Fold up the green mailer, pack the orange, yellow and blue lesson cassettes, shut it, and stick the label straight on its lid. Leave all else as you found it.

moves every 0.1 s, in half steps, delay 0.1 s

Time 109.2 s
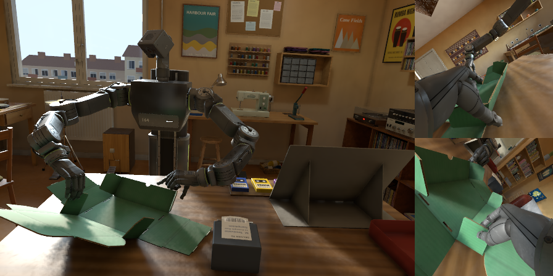C514 R402599451504599484595491470000t513534603i517545605m502542605r490542601l476541592e361550535 L474601475443581517582556510059t513510603i513414605m505464562r492466555l482467550e545569536

L519412509t500488497i500509494e517462496
L501398502499502496500t500484491i500511491e504458485
L473406490495504486500t500486487i500508488e479454461
Rr500499500 L452434480490508475500t500491492i500505492e455454444
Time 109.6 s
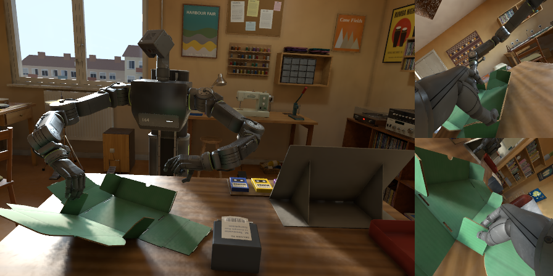C514 R403599451504599484595491470000t513534603i517545605m502542605r490542601l476541592e361550535 L476584475446582517584553509036t513494596i513427597m505464562r492466555l482467550e551560536

L434470473486512466500t499494500i500506500m500500499r500500499l500500499e432458433
L429500470484514460500t499501499i500502497m500499500r500500501l500501500
L426518469483512458500t500498498i500503499r500499500
L427524471480512458500t501490496i501509497m500500498r500500498l501500499
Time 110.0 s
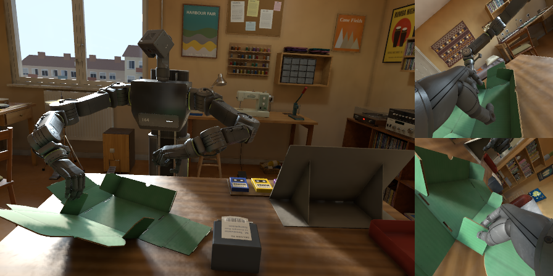C514 R402599451504599484595491470000t513534603i517545605m502542605r490542602l476541592e361550535 L466582471462592514593538500030t513490593i513432594m505463562r492466555l482467550e544555529

L427526471480512458500t500500498i500500498m500500501r499500500l501500500
L427526471480514458500t500504500m500500501r500500501
L429528472481512460500t499506500l500500501
L438524478484512464500
